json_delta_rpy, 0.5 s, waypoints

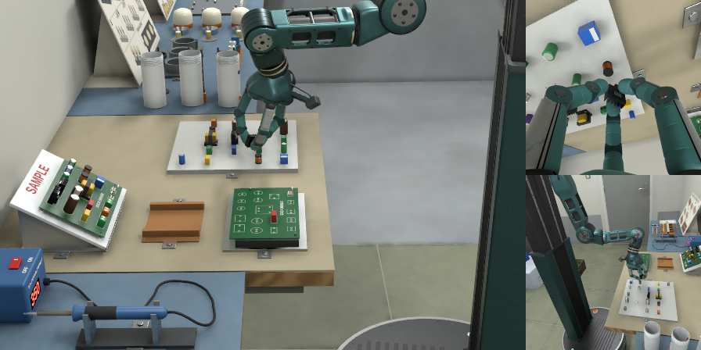R 407 61 53, 29 5 -95, 64 73 23, 15, tips 0 -16 153, 14 8 153, -13 8 153. Base. Camera 115 1656 749, 15 -89 -43, -99 -16 -2

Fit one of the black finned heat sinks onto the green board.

{"arm": {"position": {"x": -5.4, "y": 94.4, "z": -0.5}, "rotation": {"roll": 15.1, "pitch": 10.5, "yaw": -41.7}, "grip": 0.00, "thumb": {"thumb_x": 0.0, "thumb_y": 0.2, "thumb_z": -0.1}, "index": {"index_x": -6.6, "index_y": -3.8, "index_z": -2.9}, "middle": {"middle_x": 6.0, "middle_y": -4.0, "middle_z": -3.0}}}
